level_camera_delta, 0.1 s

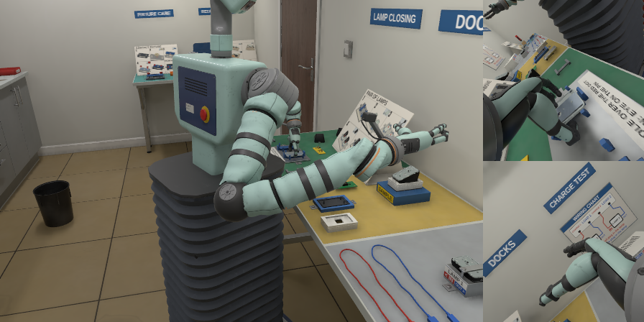R 402 290 862, 42 -5 91, 91 -5 -42, 81, tips 13 -10 103, 18 89 104, 3 90 105. L 199 633 1583, -8 100 -3, -17 2 99, 36, tips 13 -6 94, 13 -73 95, 5 -36 62. Base. Camera 652, -2 38 92, 100 4 0

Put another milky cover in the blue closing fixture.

R500500500500500500500 L500499500500500500499t500499498i500503497m500500501 B500500500
